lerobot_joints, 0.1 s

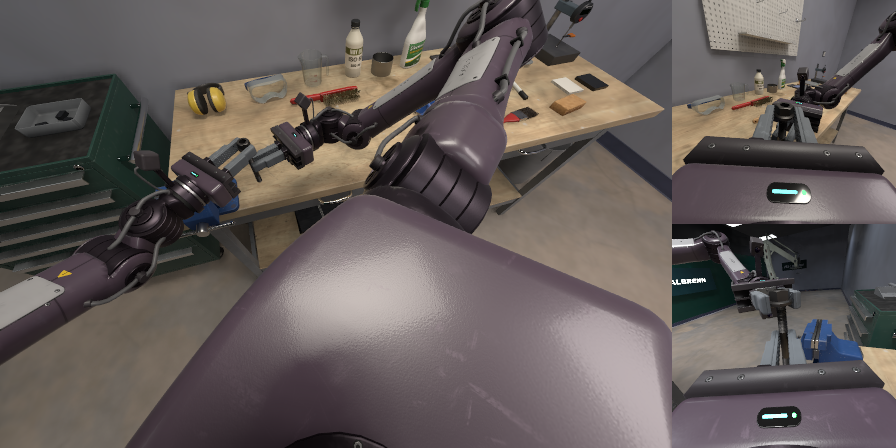R joints 24 101 -71 110 40 56 -98, 416 -295 189, 42 91 0, 91 -42 0, 11. L joints 97 4 -125 90 37 9 -83, 420 -284 238, -9 -100 1, -100 9 0, 28. Torso joints 749. Camera 86 -61 562, 23 -43 -87, -88 -47 0
{"right_j1.pos": 23.9, "right_j2.pos": 101.5, "right_j3.pos": -70.6, "right_j4.pos": 110.5, "right_j5.pos": 40.3, "right_j6.pos": 55.7, "right_j7.pos": -98.0, "right_grip.pos": 10, "left_j1.pos": 96.9, "left_j2.pos": 4.2, "left_j3.pos": -125.1, "left_j4.pos": 89.5, "left_j5.pos": 36.5, "left_j6.pos": 9.5, "left_j7.pos": -82.8, "left_grip.pos": 25, "t1.pos": 748.7}

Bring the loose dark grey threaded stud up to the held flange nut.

{"right_j1.pos": 25.0, "right_j2.pos": 95.5, "right_j3.pos": -64.3, "right_j4.pos": 102.8, "right_j5.pos": 32.0, "right_j6.pos": 69.1, "right_j7.pos": -98.3, "right_grip.pos": 0, "left_j1.pos": 93.8, "left_j2.pos": 0.8, "left_j3.pos": -124.2, "left_j4.pos": 76.8, "left_j5.pos": 39.1, "left_j6.pos": 29.8, "left_j7.pos": -77.4, "left_grip.pos": 1, "t1.pos": 748.9}
